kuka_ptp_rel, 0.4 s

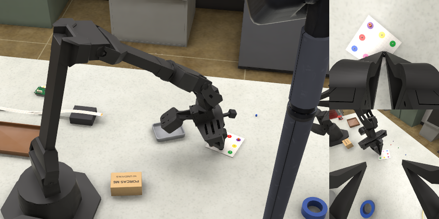R joints 60 -5 118 28 14 148, 279 -48 195, 31 75 -58, 92 -38 0, 66. L joints 49 16 113 11 37 150, 319 136 16, 8 -26 -96, -95 -31 1, 4. Camera -637 39 967, 73 18 -66, 23 -97 -1

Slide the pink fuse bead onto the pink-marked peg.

L: PTP_REL {A1 -0.11, A2 0.04, A3 -0.28, A4 0.16, A5 0.40, A6 -0.30}
L: GRIP(19.3)
